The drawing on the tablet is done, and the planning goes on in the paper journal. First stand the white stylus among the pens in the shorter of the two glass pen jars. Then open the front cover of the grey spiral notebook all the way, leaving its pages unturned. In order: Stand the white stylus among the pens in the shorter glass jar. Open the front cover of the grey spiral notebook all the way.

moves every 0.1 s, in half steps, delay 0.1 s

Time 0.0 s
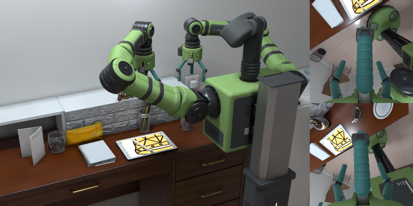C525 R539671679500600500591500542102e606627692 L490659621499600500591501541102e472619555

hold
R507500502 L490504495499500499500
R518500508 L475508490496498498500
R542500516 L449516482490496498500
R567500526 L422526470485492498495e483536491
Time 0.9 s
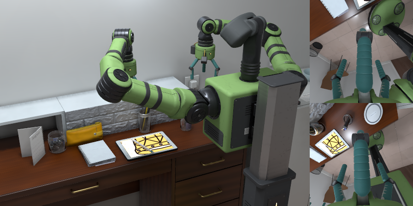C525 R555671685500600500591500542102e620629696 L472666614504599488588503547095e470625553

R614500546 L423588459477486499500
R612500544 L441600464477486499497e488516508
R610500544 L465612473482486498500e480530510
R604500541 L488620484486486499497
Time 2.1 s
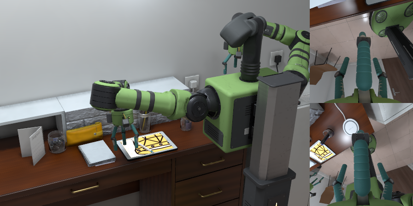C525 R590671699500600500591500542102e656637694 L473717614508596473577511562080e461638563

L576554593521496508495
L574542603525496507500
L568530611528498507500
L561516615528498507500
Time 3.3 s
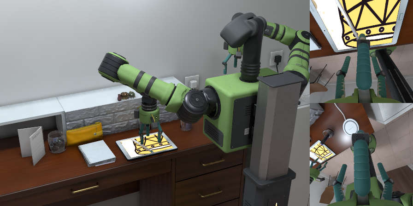C525 R590671699500600500591500542102e656637694 L494728648500600500575500566072e465629600

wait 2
L500500500
hold
L500502500500500500491
L501510499500502500500
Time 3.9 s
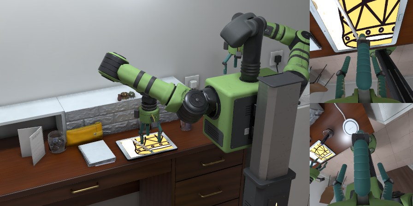C525 R590671699500600500591500542102e656637694 L494728648500600500575500566072e465628600

L503520497500502500480
L502534496500504500500
L502544496500504500494
L503546497
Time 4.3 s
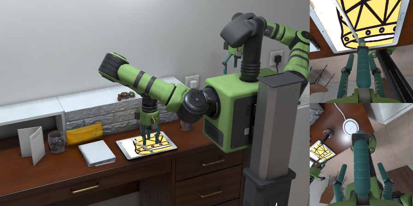C525 R590671699500600500591500542102e656637694 L495730648500600500575500566048e465630602

L501544499
L500534500
L500524500
hold
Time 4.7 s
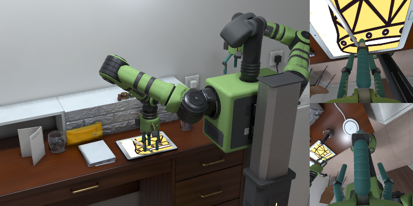C525 R590671699500600500591500542102e656637694 L495738648500600500576500565046e465633606

hold
hold
L500500500500500500468
hold
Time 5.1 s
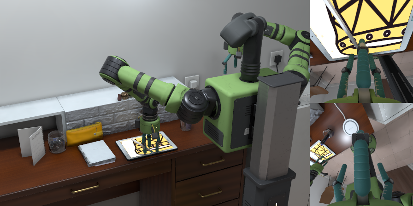C525 R590671699500600500591500542102e656637694 L495739648500600500576500565046e465634607

hold
hold
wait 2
L500498500500500500497
L500490500
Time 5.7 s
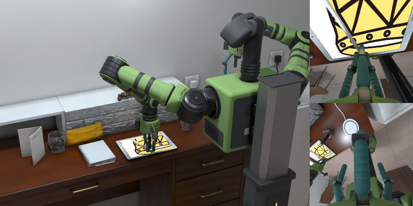C525 R590671699500600500591500542102e656637694 L495739648500600500576500565016e465634607

L501478501501500499500
L508460506502494493500
L515444511504486486500
L522438518505478476500
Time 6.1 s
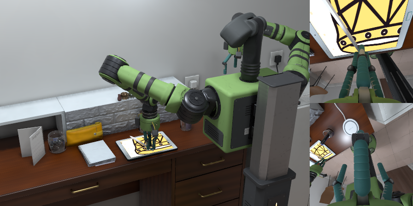C525 R590671699500600500591500542102e656637694 L496735648502600500575498566016e465632605

L529436523506474471500
L530438527507472466500
L531440529507470466500
L532442530509468465500
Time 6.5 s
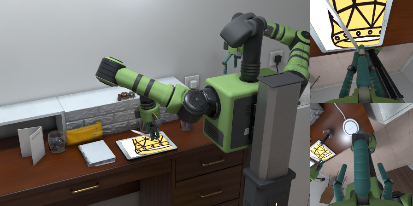C525 R590671699500600500591500542102e656637694 L500724652518598506563484576016e463631597

L532442530509468465500
L531442531509468465500
L530444530507470466500
L528446531506470465500
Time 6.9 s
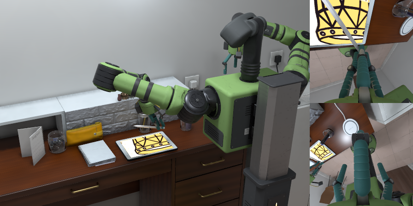C525 R590671699500600500591500542102e656637694 L506715657535592515543469585016e461633590

L529446533507470466500
L529448533509468465500
L529448533509468465500
L527450533509470465500
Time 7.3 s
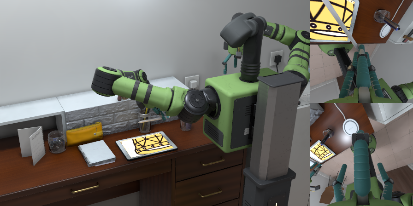C525 R590671699500600500591500542102e656637694 L510706662549583527520459589016e460636585

L526452535507470466500
L526454535507470466500
L526454535507470466500
L526454535509470465500
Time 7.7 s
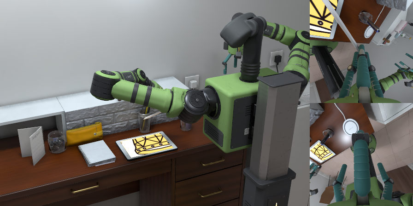C525 R590671699500600500591500542102e656637694 L515697668558571540496454589016e459638582

L525456534509470465500
L524458535509468465500
L522458537509468465500
L524458538507468466500
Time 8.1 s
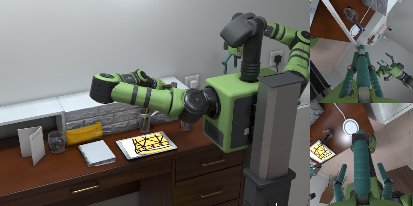C525 R590671699500600500591500542102e656637694 L519690674563556554470453583016e458640580

L524460538507470466500
L524462538507470466500
L522464539509470465500
L521464541509468465500
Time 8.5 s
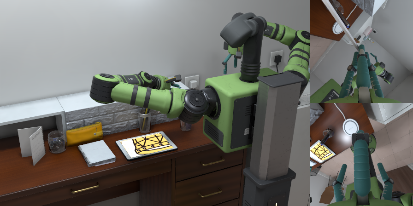C525 R590671699500600500591500542102e656637694 L524683680562541567447458574016e458640581

L519466539509468465500
L519468539507468466500
L519470539507468466500
L521470541507470466500e507492553
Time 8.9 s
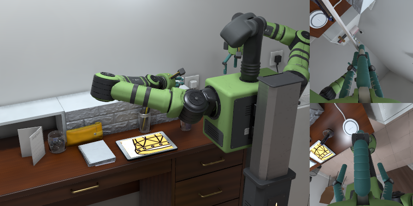C525 R590671699500600500591500542102e656637694 L527677687555526580427468561016e458641586

L519470542509470465500e511486560
L519472542510470467500e516478569
L518472541509468465500e523478576
L518476541507468466500e528476582
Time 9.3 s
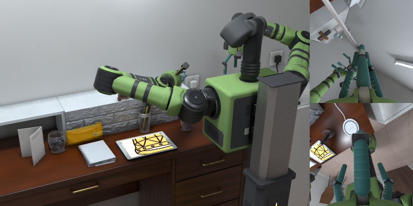C525 R590671699500600500591500542102e656637694 L530673694544512589413482545016e460639595

L515478540507470469500e535478584
L512482535507474475500
L509486525507480481500
L504492513
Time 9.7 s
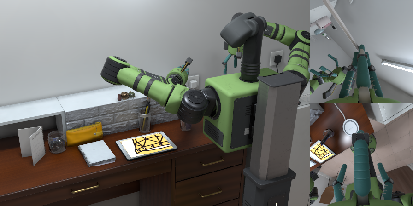C525 R590672699500600500591500542102e656637694 L533669701530502596405497530016e465635609

hold
L499498501
hold
hold
R500502500
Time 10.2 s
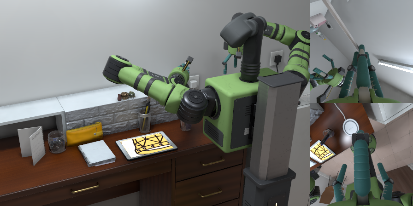C525 R590671699500600500591500542102e656637694 L533668702526500597403500526016e467635613

R500508500e503502497 L500508500e500508500
R500524500e503518497 L500522500e500522500
R500542500e501536499 L500542500e500540500
R500558500e503554500 L500558500e500556503
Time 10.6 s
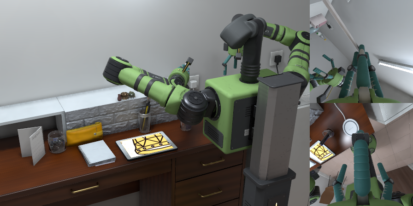C525 R590674699500600500591500542102e656637693 L533670702526500596404499526016e467636613

R500566500e501560501 L500568500e500564506
R500562500e501558501 L500564500e498560504
R500556500e501554501 L500556500e500554503
R500546500e500548500 L500544500e500546500
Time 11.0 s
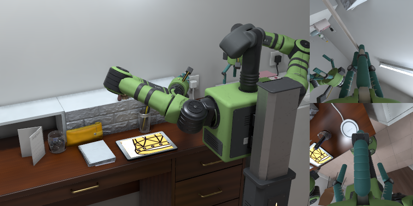C525 R590684699500600500591500542102e656647694 L533681702526500596404500526016e467646613

R500546500e500546500 L500544500e500546500
R500544500e500544500 L500544500e501544499
R500546500e500546500 L500546500e501546499
R500540500e499544499 L500540500e502544496
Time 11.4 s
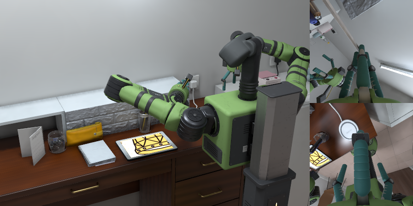C525 R590692699500600500591500542102e656655694 L533689702526500596404499526016e467654613

R500526500e497534500 L500528500e500532494
L500512500
hold
hold
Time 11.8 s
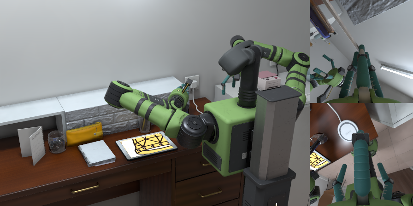C525 R590696699500600500591500542102e656661693 L533693702526500596404499526016e467660613

hold
hold
L500508500
L500518500e507500510
L500534500499500499500
